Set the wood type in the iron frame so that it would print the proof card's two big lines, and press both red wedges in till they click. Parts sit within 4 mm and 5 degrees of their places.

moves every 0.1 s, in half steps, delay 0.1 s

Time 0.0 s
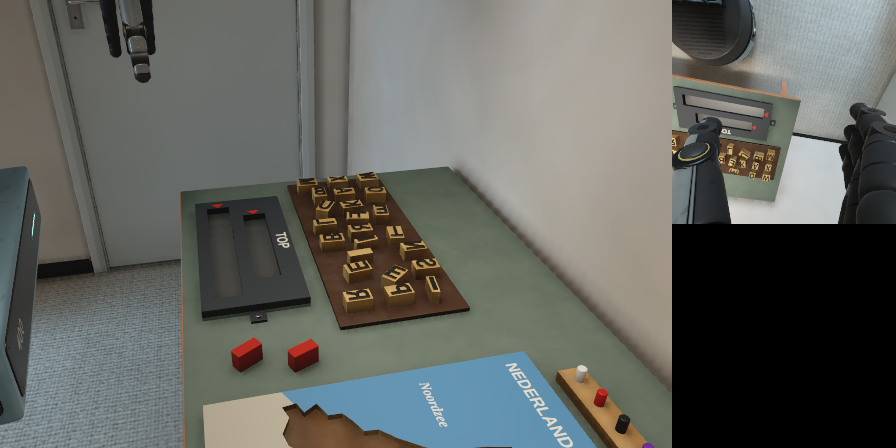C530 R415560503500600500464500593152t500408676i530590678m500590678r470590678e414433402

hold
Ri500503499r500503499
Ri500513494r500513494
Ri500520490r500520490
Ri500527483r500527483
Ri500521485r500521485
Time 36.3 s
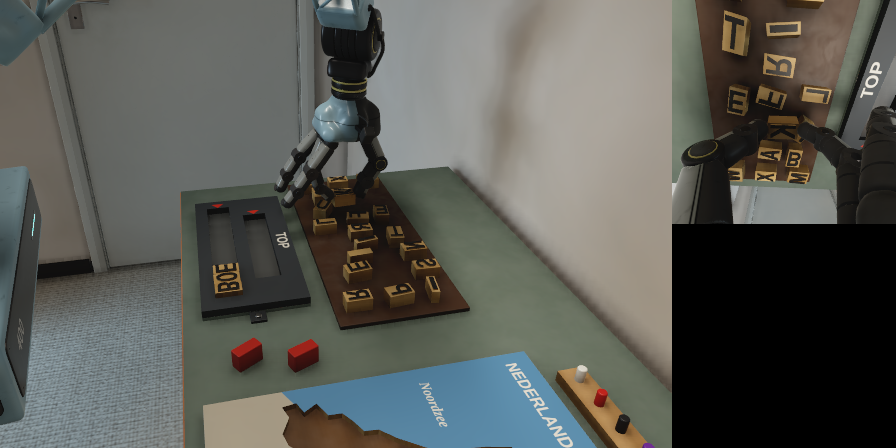C530 R502617489496600500404497472036t500468675i530612668m500527678r470609668e477469411

R418498427499504506500e468452473
R415498426497504507500
R415500426497502507500
R415500426497502507500
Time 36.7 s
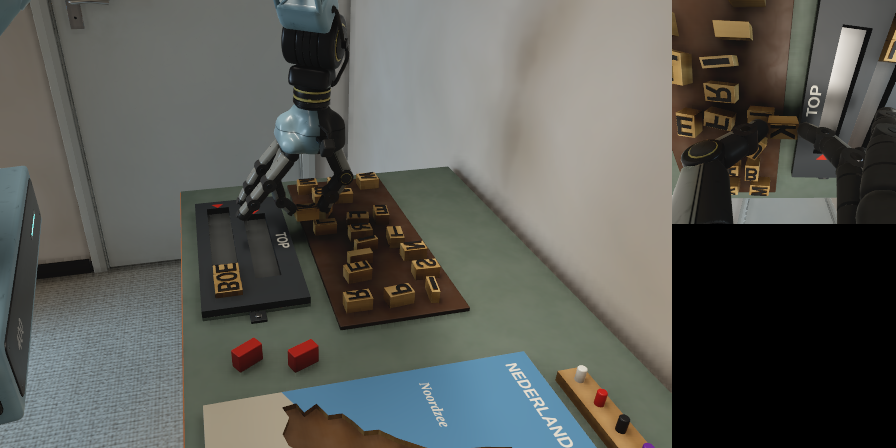C530 R486616474494600499404494474036t500468675i530614666m500528678r470606671e471459405

R414500425498502508500
R415500426498504508500
R419500429
R425502434498502504500
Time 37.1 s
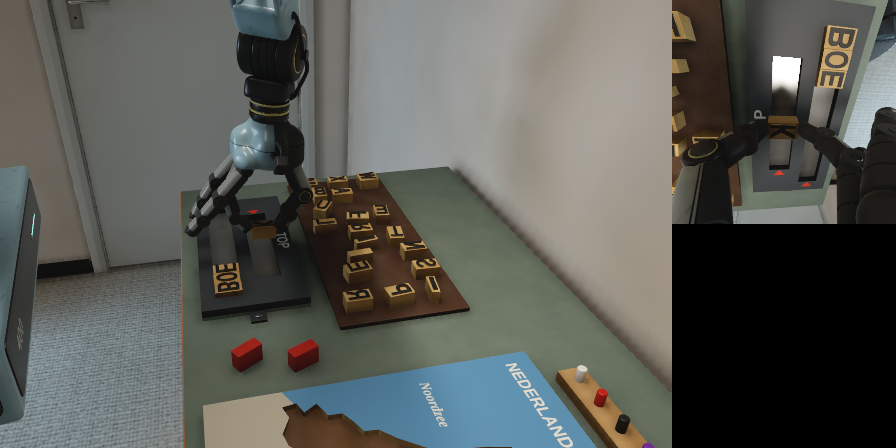C530 R468617459489599499403489476036t500468675i530614666m500528678r470606671e465451399

R438506445498502504500
R456512462
R474512479499500503500
R490506492
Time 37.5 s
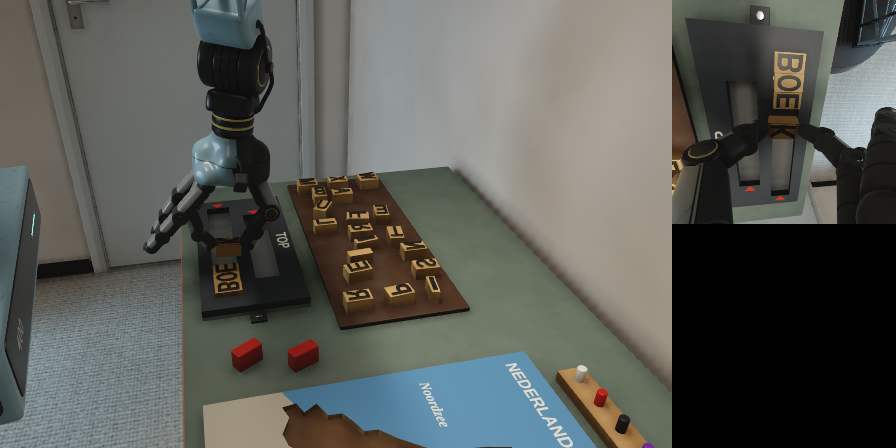C530 R458618449488599498403488477036t500468675i530614666m500528678r470606671e460447396

hold
hold
hold
R498508497501502502500
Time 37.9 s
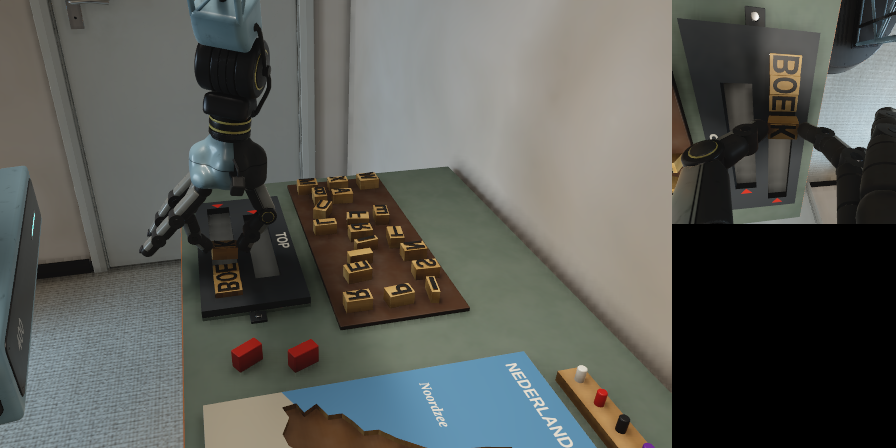C530 R456619448488599498403487477036t500468675i530614666m500528678r470606671e461447396

R497518495504502502500
R498520497506502501500
R500514500
R503508501
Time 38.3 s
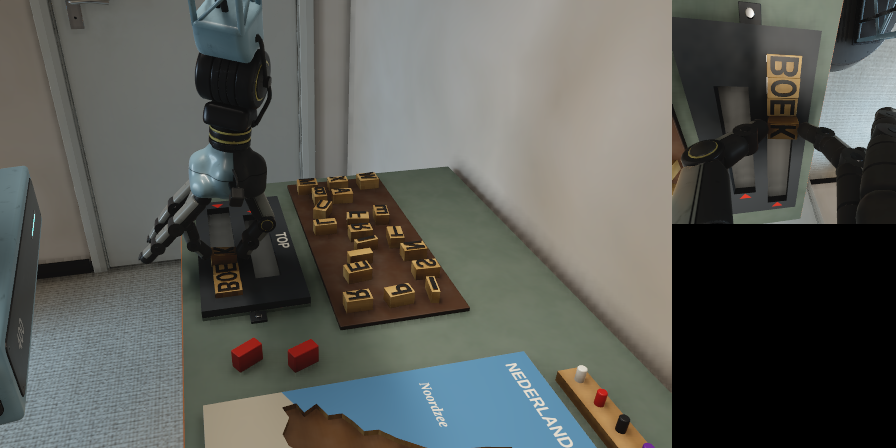C530 R456622447486599500403487478036t500468675i530614666m500528678r470606671e463449397

R506504501e499502506
R504502499e498502504
R500504500e497502507
R499506498499500496500
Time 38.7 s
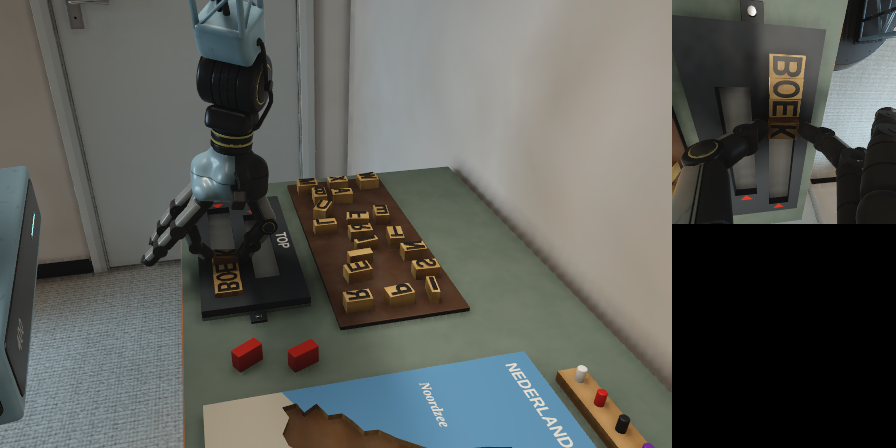C530 R456623448487599501403487478036t500468675i530614666m500528678r470606671e463449398

R497504495502500492500
R496502493504500488500
R497504492503500486500
R497504495503500486500
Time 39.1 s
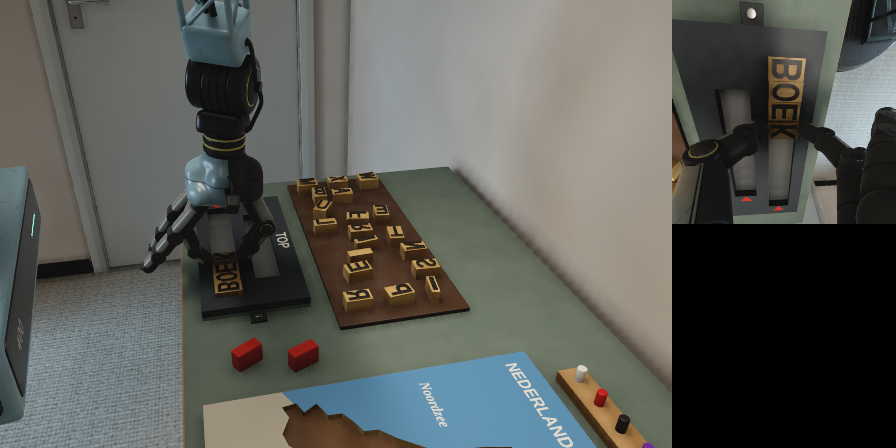C530 R456624447493600502403493478036t500468675i530614666m500528678r470606671e458448401

R496504498501500487500
hold
hold
R500502500
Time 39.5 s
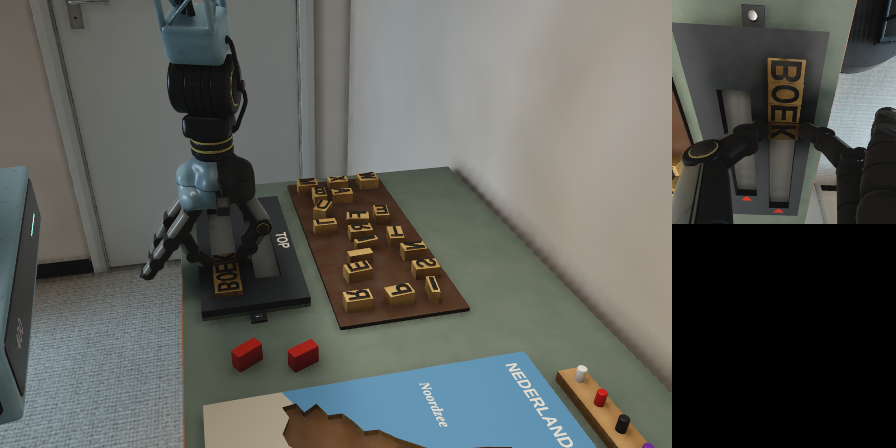C530 R456624446499600504402500478036t500468675i530614666m500528678r470606671e449446407

hold
Rt500502500m500496499
Rt500501500m500499500
Rt500499500m500501500
hold
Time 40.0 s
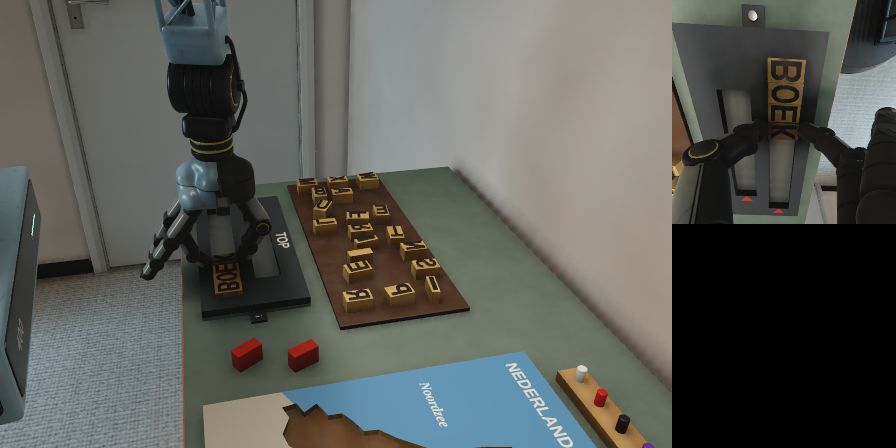C530 R456624446499600503402500478036t500468675i530614666m500528678r470606671e449446407

Rt500499500m500501500
Rt500498500m500502500
R499498498
R499486498t500498500
